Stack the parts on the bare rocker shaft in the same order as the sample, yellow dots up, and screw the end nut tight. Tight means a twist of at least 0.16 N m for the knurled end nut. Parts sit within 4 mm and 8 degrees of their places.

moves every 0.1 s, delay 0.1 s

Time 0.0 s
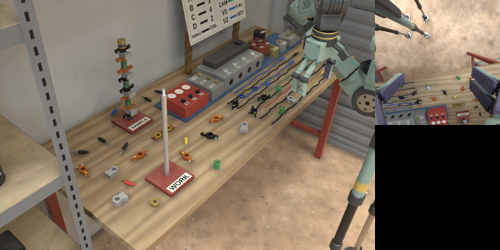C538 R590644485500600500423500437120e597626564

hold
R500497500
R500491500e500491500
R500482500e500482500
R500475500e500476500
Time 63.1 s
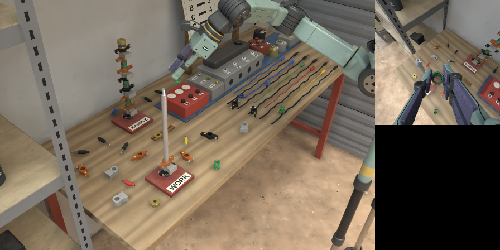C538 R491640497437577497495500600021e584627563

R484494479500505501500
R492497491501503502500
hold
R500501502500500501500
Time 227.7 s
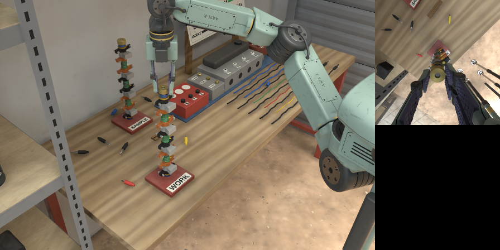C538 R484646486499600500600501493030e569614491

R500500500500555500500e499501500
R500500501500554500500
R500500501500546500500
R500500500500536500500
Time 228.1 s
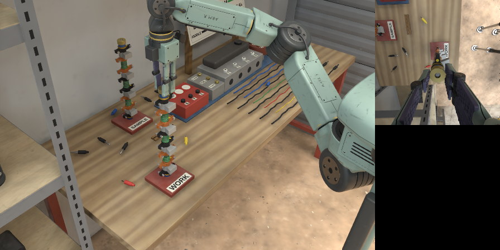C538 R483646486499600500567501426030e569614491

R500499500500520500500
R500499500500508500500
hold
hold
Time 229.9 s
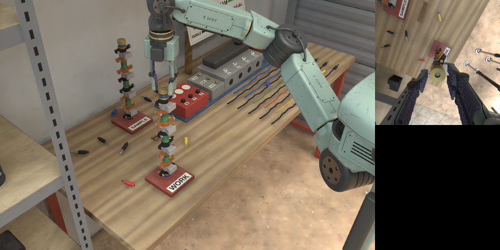C538 R484645486500600500599500483039e567618492

R500500500500446500500
R500500500500445500500
R500500500500445500500
R500500500500446500500
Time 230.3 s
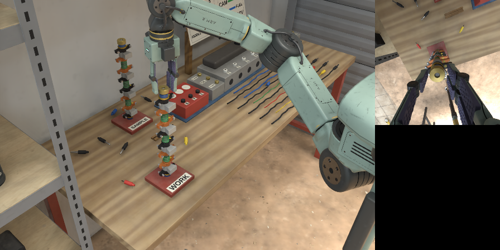C538 R484645486500600500582500557039e566622494

R500500500500445500500
R500500500500446500500
R500500500500445500500e499501500
R500501500500445500500
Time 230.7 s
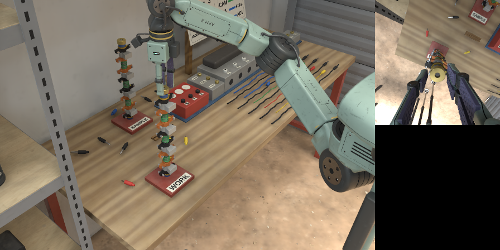C538 R484645486500600500519500598039e564625494

R500500500500445500500e501498499
R500500500500446500500
R500499500500446500500e501498499
R500500500500445500500e501497499
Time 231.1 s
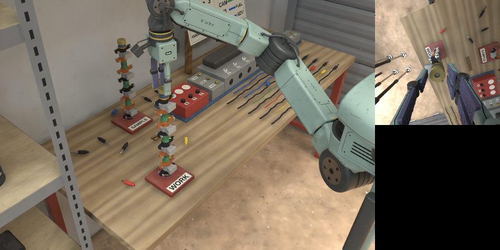C538 R484645486500600500444500583039e564625494

R500500500500446500500
R500500500500445500500e500500500
R500500500500445500500
R500500500500445500500e501499500
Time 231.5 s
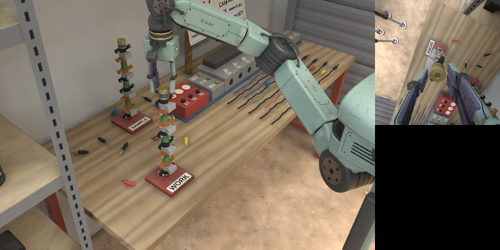C538 R484645486500600500402500520039e564625494

R500500500500445500500e501499500
R500500500500445500500e501497499
R500500500500445500500
R500500500500447500500e500501500
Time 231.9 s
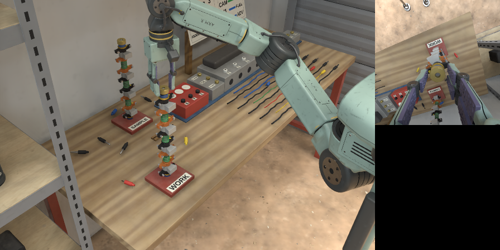C538 R484645486500600500416500445039e564624494

R500500500500454500500
R500500500500463500500e501499500
R500500500500479500500
R500500500500493500500
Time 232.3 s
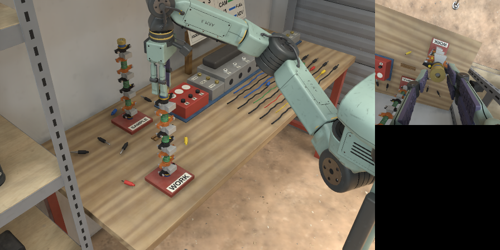C538 R484645486500600500468500405039e564625494

R500500500500499500500
hold
R500500500500502500487
R500500500500513500500
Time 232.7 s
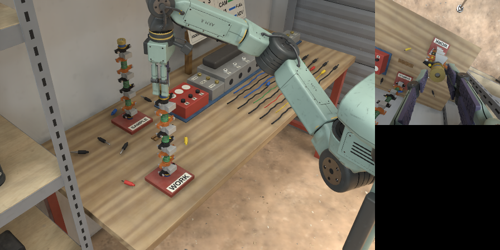C538 R484645486500600500474500403039e564625494

R500500500500527500500
R500500500500540500500
R500500500500549500500
R500500500500553500500
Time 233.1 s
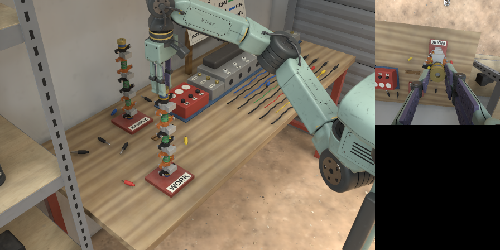C538 R484645486500600500436500423030e565623494

R500500500500555500494
R500500500500556500500
R500500500500556500500
R500500500500556500500
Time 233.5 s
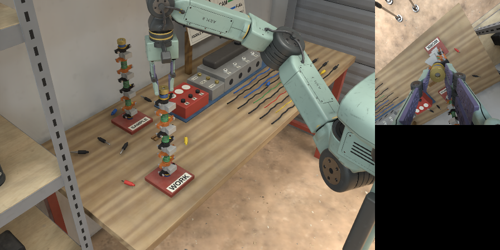C538 R484646486500600500401500490030e566620493

R500500500500555500500
R500500500500554500500
R500500500500554500500
R500500500500554500500e501496498
